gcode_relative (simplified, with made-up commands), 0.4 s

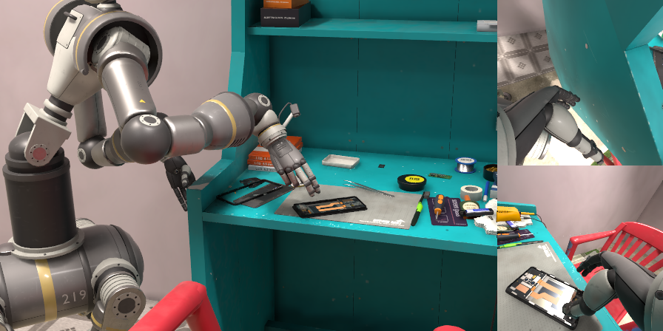R 523 -508 816, 43 -8 -90, -18 -98 0, 57, tips 12 5 104, 20 74 106, 6 74 105, -8 34 56, -18 33 49. L 355 -233 725, -15 -90 -41, -48 -30 83, 81, tips 13 10 103, 18 -89 104, 3 -89 105, -11 -90 102, -24 -88 86. Camera -230 -1834 1407, 39 86 -34, 90 -43 -3

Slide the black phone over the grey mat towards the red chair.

T1 G91 G1 X-4.1 Y6.1 Z0.1 A0.2 B-0.6 C-0.6 S56.7
